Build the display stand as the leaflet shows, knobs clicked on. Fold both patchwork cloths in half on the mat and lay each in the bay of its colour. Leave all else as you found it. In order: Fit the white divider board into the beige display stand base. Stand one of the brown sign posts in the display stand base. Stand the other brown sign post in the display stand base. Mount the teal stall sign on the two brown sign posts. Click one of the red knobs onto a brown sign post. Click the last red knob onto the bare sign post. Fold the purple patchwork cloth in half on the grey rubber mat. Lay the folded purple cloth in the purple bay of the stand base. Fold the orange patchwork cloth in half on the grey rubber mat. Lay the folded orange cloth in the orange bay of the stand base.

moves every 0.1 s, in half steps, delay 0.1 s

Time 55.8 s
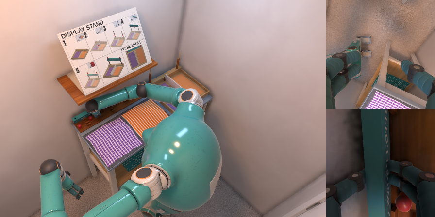C551 R411806491483583553557552436020t500479643i512516646m488517646e489754492 L416780351515599499411514543060t500539646i512462646m488462646e442710286

R519468507
R552480521
R581490535499502502500
R594492542499502504500
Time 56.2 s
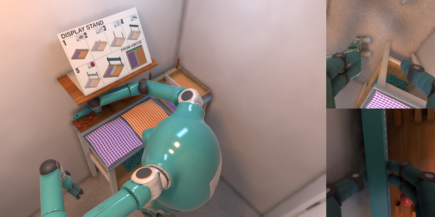C551 R416799493483583553557552437019t500480643i512515646m488516646e492752498 L416780351515599499411514543060t500539646i512462646m488462646e442710286

R598492541499502504500
R598490541499504502500
R598492541499504502500
R596492540
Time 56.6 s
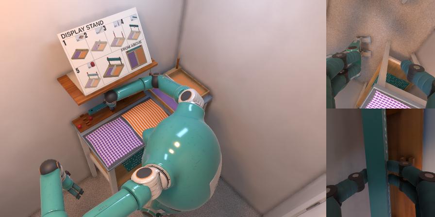C551 R440797504481583553554554435019t500480643i512515646m488516646e516752516 L416780351515599499411514543060t500539646i512462646m488462646e442710286

R597492543500502500500
R597492543
R595492544501498498500
R594494546502494494500
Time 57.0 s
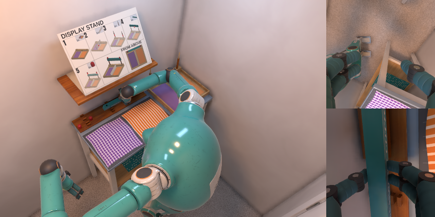C551 R459795512481583553553554435019t500480643i512515646m488516646e532749524 L416780351515599499411514543060t500539646i512462646m488462646e442710286

R596494547505492491500
R593496548506488489500
R593498550507486486500
R592498552509482480500
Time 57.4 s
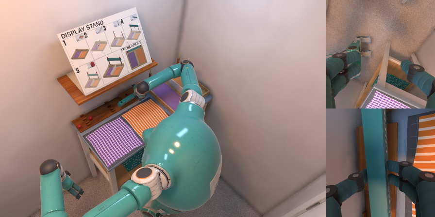C551 R480794522482582554560553440019t500480643i512515646m488516646e554737529 L416780351515599499411514543060t500539646i512462646m488462646e442710286

R591496553510480478500
R590492557510480478500
R584486562508482477500
R577476565503486480500
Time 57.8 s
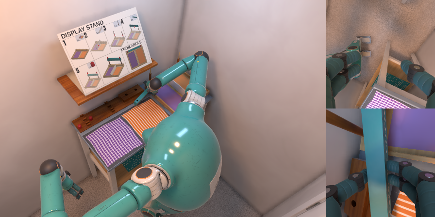C551 R500794534486580558575547454019t500480643i512515646m488516646e572716527 L416780351515599499411514543060t500539646i512462646m488462646e442710286

R567462568498492482500
R555448572492500487500t500523491m500478490
R544438575486508491500
R531428575482516496500
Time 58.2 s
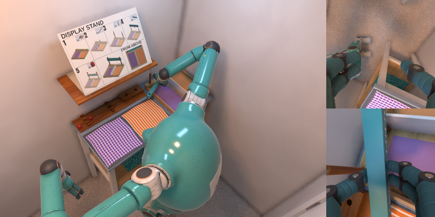C551 R517785552494583555584534457019t500480643i512515646m488516646e580688515 L416780351515599499411514543060t500539646i512462646m488462646e442710286

R519420572482520498500
R513416572478522501500
R510418569476524502500
R506418568477524500500
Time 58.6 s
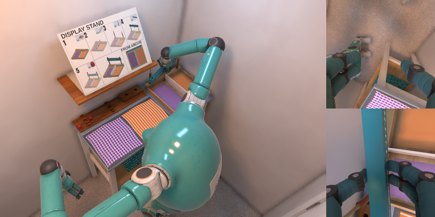C551 R521769566501590544577527443019t500479644i512515646m488516646e581684512 L416780351515599499411514543060t500539646i512462646m488462646e442710286

R505438557481520500500
R506468542487516502500
R506488525491510501500
hold
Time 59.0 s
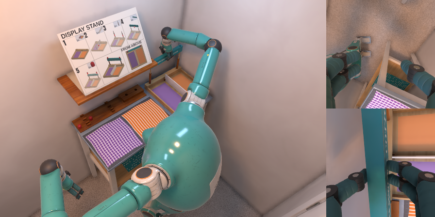C551 R522756578506595529567518428019t500479644i512515646m488516646e579691517 L416780351515599499411514543060t500539646i512462646m488462646e442710286

hold
hold
R498504499504502501500
R496508499506502502500
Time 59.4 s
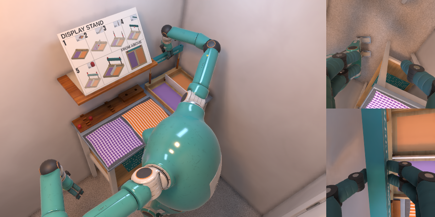C551 R522756579506596528566517427019t500479644i512515646m488516646e578692518 L416780351515599499411514543060t500539646i512462646m488462646e442710286

R496510499506502502500
R498512499
R500514500
R500514500
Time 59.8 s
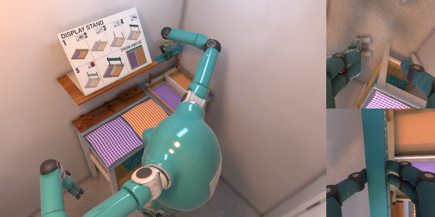C551 R522758579505595531565520426019t500479644i512515646m488516646e579692517 L416780351515599499411514543060t500539646i512462646m488462646e442710286

R500518500
R500524500
R500530500
R501532498
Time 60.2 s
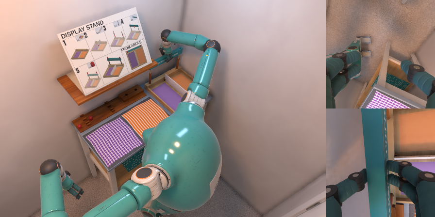C551 R522764579505595531565520426019t500479644i512515646m488516646e578694518 L416780351515599499411514543060t500539646i512462646m488462646e442710286

R501534498
R500532500
R500532500
R500530500
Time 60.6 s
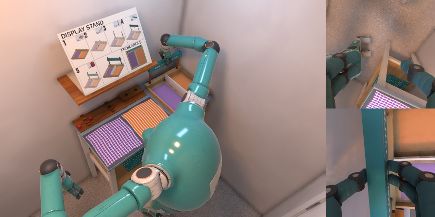C551 R522770579505595531565520426019t500479644i512515646m488516646e578695519 L416780351515599499411514543060t500539646i512462646m488462646e442710286

R500518500
hold
hold
Rt500512496i500487495m500489496
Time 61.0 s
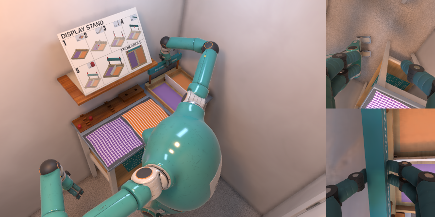C551 R522774579505595531565520426019t500479644i512515646m488516646e578697520 L416780351515599499411514543060t500539646i512462646m488462646e442710286

Rt500500501i500499500m500499500
Rt500499500i500501500m500501500
Rt500498500i500503500m500503500
R500502500t500498499i500504500m500504500
hold
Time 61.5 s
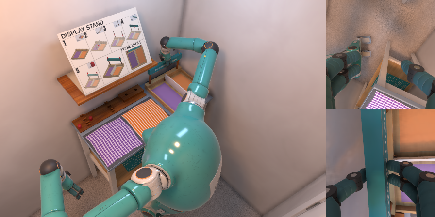C551 R522774579505595531565520426024t500476645i512517646m488518646e577697520 L416780351515599499411514543060t500539646i512462646m488462646e442710286

Rt500498500i500503500m500503500
Rt500499500i500506500m500504500
R500490500t500500501m500504500
R497474501t500500501
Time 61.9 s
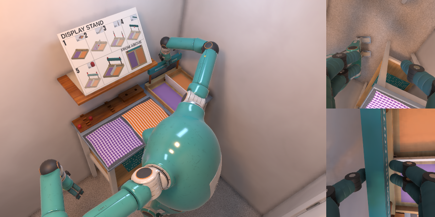C551 R522774579505595531565520426030t500474644i512522646m488522646e577697520 L416780351515599499411514543060t500539646i512462646m488462646e442710286

R497462501i500502500
R497458501
R485478488496500501500
R458516468487498502500t500499500
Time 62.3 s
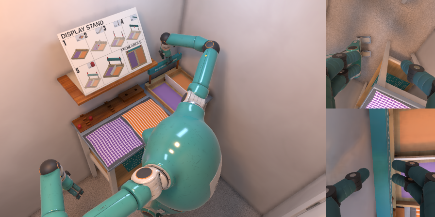C551 R520766578505595530565520426033t500474645i512525646m488524646e578695519 L416780351515599499411514543060t500539646i512462646m488462646e442710286

R441548452482496504500
R432556446480496508500
R430554441483496513500m500501500
R431548437490498518500
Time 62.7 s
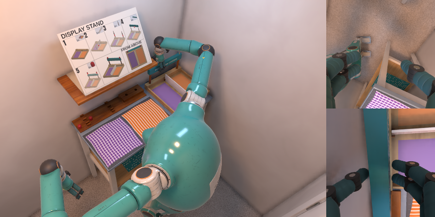C551 R508776568500598517566513426034t500474645i512525646m488524646e574705524 L416780351515599499411514543060t500539646i512462646m488462646e442710286

R430544435495498526500
R430542435499498532500
R430540435503500535500
R428540434504500537500
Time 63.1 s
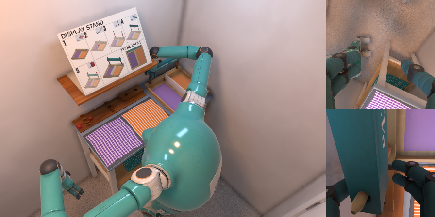C551 R492786553480597515563524426034t500474645i512525646m488525646e573710525 L416780351515599499411514543060t500539646i512462646m488462646e442710286

R428538432503498535500
R430538429499498527500
R430534429497498520500e470560513
R429532426493496513500
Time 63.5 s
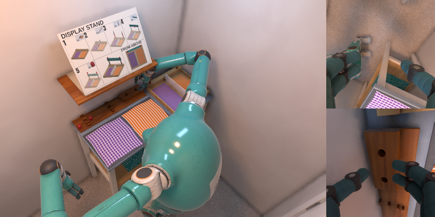C551 R474795536457589515556539427034t500474645i512525646m488525646e570720527 L416780351515599499411514543060t500539646i512462646m488462646e442710286

R429530424490496503500
R433528425487494493500
R432524423484494486500
R432522421480492478500
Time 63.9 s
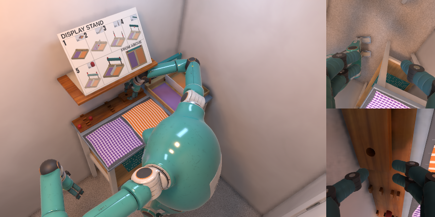C551 R458801519460592504560530426034t500474645i512525646m488525646e555737529 L416780351515599499411514543060t500539646i512462646m488462646e442710286

R431516420479492476500
R428512422481494476500
R425510425484496479500
R421508430486500485500
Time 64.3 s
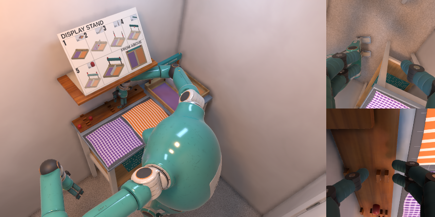C551 R445804503475596490567510426034t500474645i512525646m488525646e536745526 L416780351515599499411514543060t500539646i512462646m488462646e442710286

R417502435491504490500
R413498440493506495500
R408494442497508501500
R407492446500512506500
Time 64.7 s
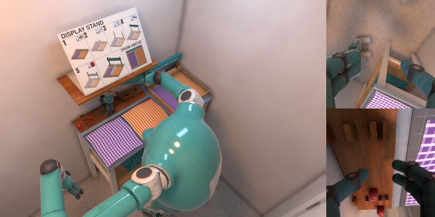C551 R426804489482597484565500424034t500474645i512525646m488525646e513750516 L416780351515599499411514543060t500539646i512462646m488462646e442710286

R416490456501514509500
R435492467502512507500
R457494478502508507500
hold
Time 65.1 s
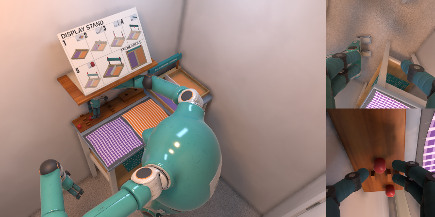C551 R410802480476596487558503419034t500474645i512525646m488525646e498749505 L416780351515599499411514543060t500539646i512462646m488462646e442710286

hold
hold
R500500500
R498502499
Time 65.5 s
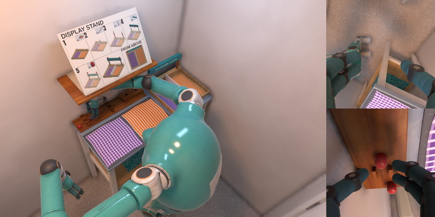C551 R408802479474596487557504418034t500474645i512525646m488525646e497749504 L416780351515599499411514543060t500539646i512462646m488462646e442710286

R500516500
R501532503
R503540503
R502534501
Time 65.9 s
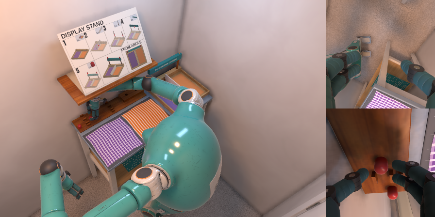C551 R408807479474596487558504418034t500474645i512525646m488525646e497751503 L416780351515599499411514543060t500539646i512462646m488462646e442710286

R500520500
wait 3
Ri500501501
Rt500508500i500493500m500492500
Rt500502500i500499500m500498500
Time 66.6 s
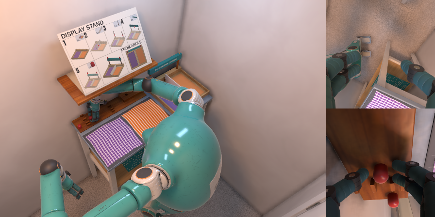C551 R408810479474596487557504418034t500474645i512524646m488525646e497753502 L416780351515599499411514543060t500539646i512462646m488462646e442710286

Rt500512497i500491498m500491498
Rt500522491i500482494m500483494
Rt500528486i500477491m500478491
Rt500520490i500485494m500481492
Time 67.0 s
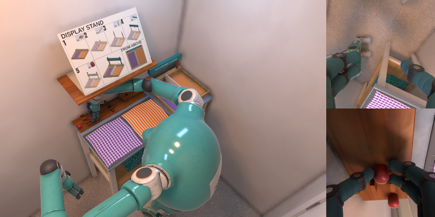C551 R409810480474596487557504418016t500484643i512516644m488518645e497753502 L416780351515599499411514543060t500539646i512462646m488462646e442710286

R500490500t500517492i500493498m500477491
R500476500t500512496i500500502m500479493
R500464500
R500460500t500514495i500500501m500478492
